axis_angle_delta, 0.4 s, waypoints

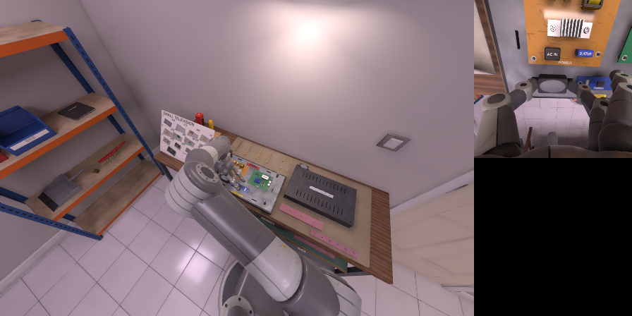R 412 489 920, 1 -3 -100, -2 -100 3, 54, tips 0 -40 176, 30 109 169, 0 37 178, -30 108 170. Base. Head 28 52. Camera 7 192 1743, 54 29 -79, 47 -88 0

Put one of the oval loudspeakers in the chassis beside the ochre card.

position: 0.0 0.1 -0.5; gripper: 3.9; thumb: 0.0 0.4 -0.1; index: 0.0 0.0 0.0; middle: 0.0 -0.5 0.0; ring: 0.0 0.0 0.0
base: 0.0 0.0 0.0
head: -0.1 0.0
